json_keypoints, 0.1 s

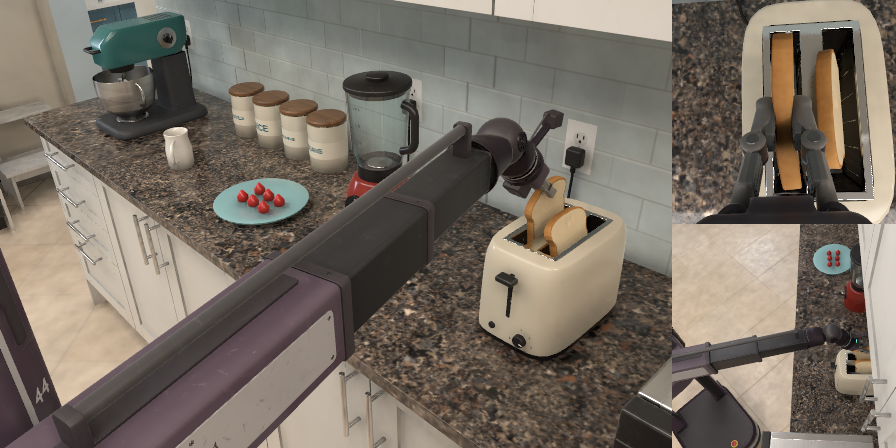R 567 777 265, 51 52 -69, 71 -71 -1, 9. Camera 311 -217 783, -9 86 -50, 100 7 -6
{"arm": {"points": [506.4, 714.0, 347.3, 557.0, 786.9, 265.3, 577.5, 766.5, 264.9]}}

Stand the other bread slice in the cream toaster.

{"arm": {"points": [506.2, 713.8, 344.0, 556.8, 787.0, 262.2, 577.6, 766.3, 261.8]}}
